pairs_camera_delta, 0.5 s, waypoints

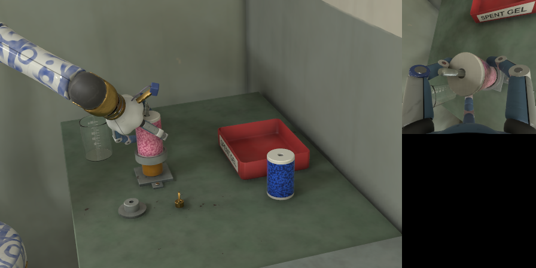R -127 -14 1370, 39 29 87, -1 95 -31, 69, tips 0 -41 147, 39 23 146, -36 20 147. Camera 706, -5 -90 -44

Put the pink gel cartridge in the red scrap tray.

position x=-1 y=-11 z=-6 grip=-23 thumb thumb_x=+0 thumb_y=+13 thumb_z=-3 index index_x=-18 index_y=-10 index_z=-4 middle middle_x=+16 middle_y=-7 middle_z=-4
